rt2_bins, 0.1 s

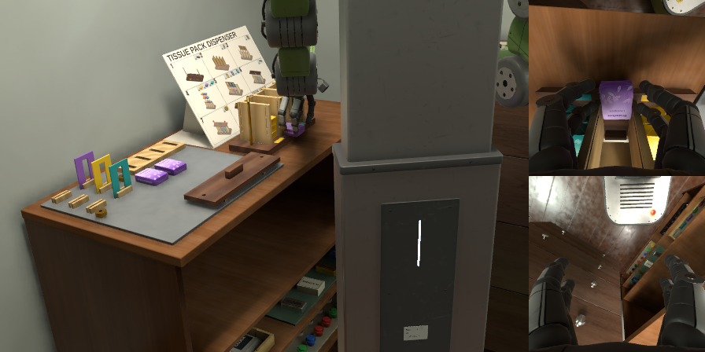R 261 -143 150, 0 0 -100, 0 100 0, 126, tips 18 -74 147, 18 74 147, -18 74 147, -18 -74 147. L 563 167 57, 5 8 -100, -84 53 0, 60, tips 18 38 146, 18 -38 147, -18 -38 147, -18 38 147. Base. Camera -1165 267 672, 91 0 -41, -3 -100 -7

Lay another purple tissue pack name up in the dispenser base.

0 128 128 128 128 128 128 0 128 128 128 128 128 128 128 128 128 128 128 128 122 129 130 128 128 128 149 128 123 128 128 133 128 128 133 128 128 123 128 128 128 128
